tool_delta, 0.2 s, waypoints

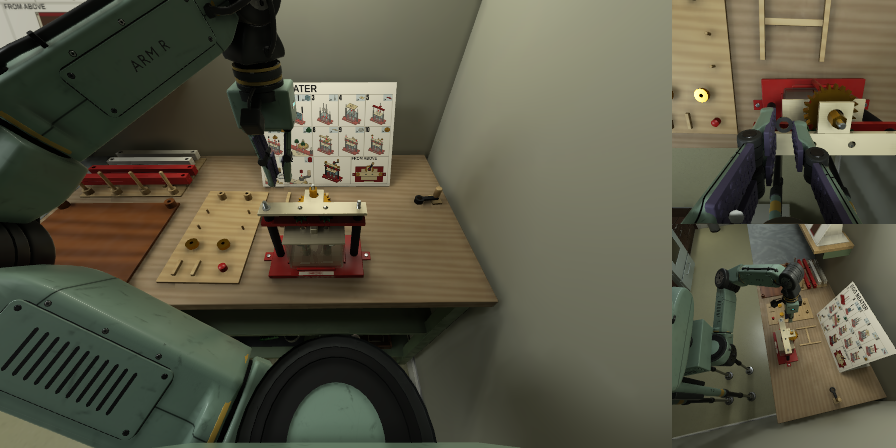R -107 250 357, -1 100 0, 100 1 0, 15. Base. Head 0 48. Camera 475, 0 74 67, 100 0 0

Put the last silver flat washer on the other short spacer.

R493552487499500500491 E500500
